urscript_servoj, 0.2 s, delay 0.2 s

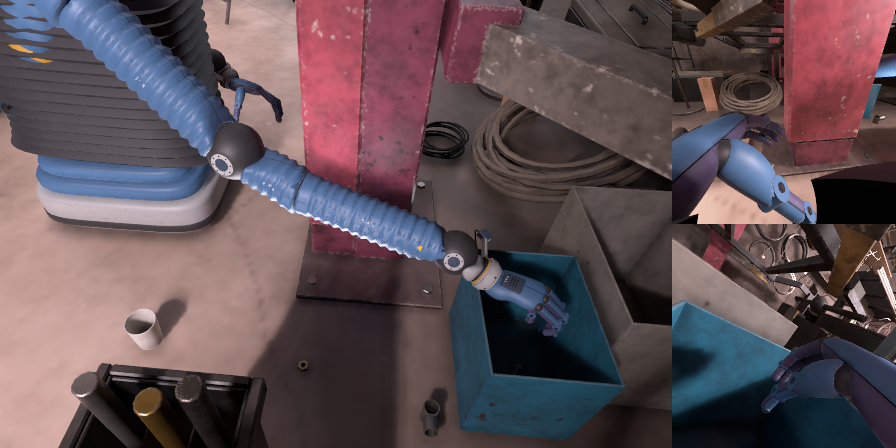R joints 71 14 9 37 -18 -15 35, 1112 -563 237, 52 -8 -85, 73 -48 49, 26, tips 14 21 145, 23 62 142, 6 63 142, -11 63 137. L joints -10 23 -24 134 -9 -27 64, 391 49 266, 27 -67 -69, -96 -22 -16, 116, tips 15 27 139, 23 -111 142, 6 -111 142, -11 -112 137. Torso joints 29. Camera 744 -1084 1011, -6 70 -72, 100 9 0
servoj([1.2308, 0.2399, 0.1534, 0.6476, -0.3101, -0.2576, 0.6193]) # right
rq_move(198) # right
set_thumb([0.014, 0.021, 0.145]) # right
set_index([0.023, 0.062, 0.142]) # right
set_middle([0.006, 0.063, 0.142]) # right
set_ring([-0.011, 0.063, 0.137]) # right
servoj([-0.1788, 0.3991, -0.4132, 2.3327, -0.1529, -0.4786, 1.1199]) # left
rq_move(0) # left
set_thumb([0.015, 0.027, 0.139]) # left
set_index([0.023, -0.111, 0.142]) # left
set_middle([0.006, -0.111, 0.142]) # left
set_ring([-0.011, -0.112, 0.137]) # left
set_torso([0.029])

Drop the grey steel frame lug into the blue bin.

servoj([1.1790, 0.2860, 0.0595, 0.7711, -0.1687, -0.3113, 0.5598]) # right
rq_move(156) # right
set_thumb([0.014, 0.009, 0.144]) # right
set_index([0.023, 0.073, 0.142]) # right
set_middle([0.006, 0.073, 0.142]) # right
set_ring([-0.011, 0.074, 0.137]) # right
